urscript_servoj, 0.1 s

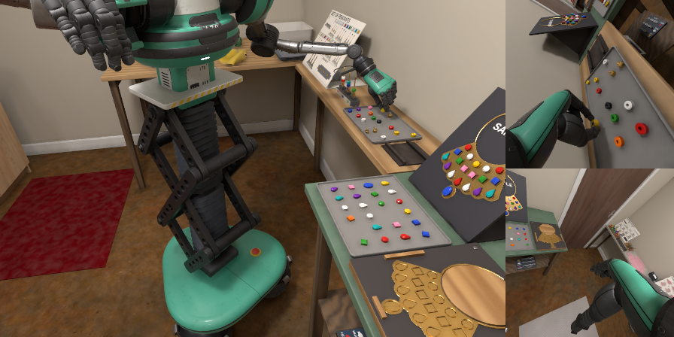R joints 63 114 -31 127 105 -73 24, 343 -377 1241, 0 0 -100, 100 0 0, 96, tips 15 -12 123, 21 106 124, 4 106 125, -13 107 122, -28 104 102. L joints -32 36 37 101 65 -46 -62, 346 560 847, 22 37 -90, -90 43 -4, 4, tips 15 -32 125, 16 -59 126, 6 -43 70, -10 -40 62, -22 -39 56. Torso joints 330. Base. Camera 780 -553 1334, -59 59 -55, 73 69 -4
servoj([1.0991, 1.9914, -0.5347, 2.2194, 1.8352, -1.2727, 0.4151]) # right
rq_move(0) # right
set_thumb([0.015, -0.012, 0.123]) # right
set_index([0.021, 0.106, 0.124]) # right
set_middle([0.004, 0.106, 0.125]) # right
set_ring([-0.013, 0.107, 0.122]) # right
set_little([-0.028, 0.104, 0.102]) # right
servoj([-0.5519, 0.6362, 0.6415, 1.7696, 1.1324, -0.7979, -1.0850]) # left
rq_move(244) # left
set_thumb([0.015, -0.032, 0.125]) # left
set_index([0.016, -0.059, 0.126]) # left
set_middle([0.006, -0.043, 0.070]) # left
set_ring([-0.010, -0.040, 0.062]) # left
set_little([-0.022, -0.039, 0.056]) # left
set_torso([0.330])
set_base([0.000, 0.000, 0.0000])

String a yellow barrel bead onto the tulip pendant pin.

servoj([1.1011, 1.9935, -0.5364, 2.2203, 1.8365, -1.2718, 0.4141]) # right
servoj([-0.6409, 0.6143, 0.7518, 1.8249, 1.2064, -0.8389, -1.1306]) # left
rq_move(254) # left
set_thumb([0.015, -0.037, 0.123]) # left
set_index([0.016, -0.054, 0.125]) # left
set_ring([-0.010, -0.041, 0.062]) # left
set_little([-0.021, -0.039, 0.057]) # left
set_base([0.000, 0.000, 0.0001])
